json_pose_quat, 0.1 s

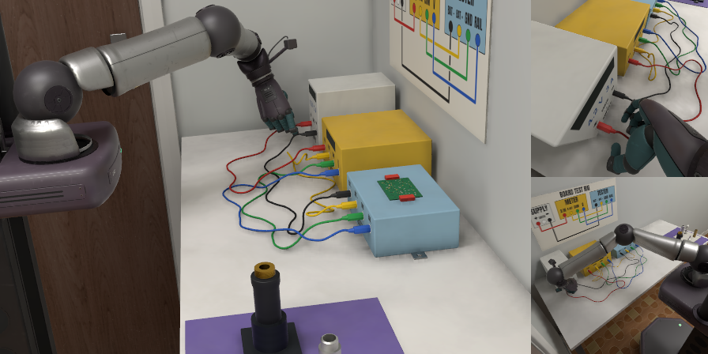R 545 471 41, 42 39 -82, 5 -91 -41, 24, tips 16 19 107, 17 74 107, 6 43 74, -10 40 66, -21 39 60. Base. Camera 343 -1234 608, 6 92 -38, 99 -10 -7
{"arm": {"position": [0.545, 0.471, 0.041], "rotation": [0.209, -0.954, 0.023, -0.216], "gripper": 0.024, "thumb": [0.016, 0.019, 0.107], "index": [0.017, 0.074, 0.107], "middle": [0.006, 0.043, 0.074], "ring": [-0.010, 0.040, 0.066], "little": [-0.021, 0.039, 0.060]}, "base": [0.000, 0.000, 0.000]}

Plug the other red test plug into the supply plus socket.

{"arm": {"position": [0.521, 0.455, 0.070], "rotation": [0.207, -0.954, 0.021, -0.216], "gripper": 0.025, "thumb": [0.016, 0.020, 0.106], "middle": [0.007, 0.043, 0.074]}}
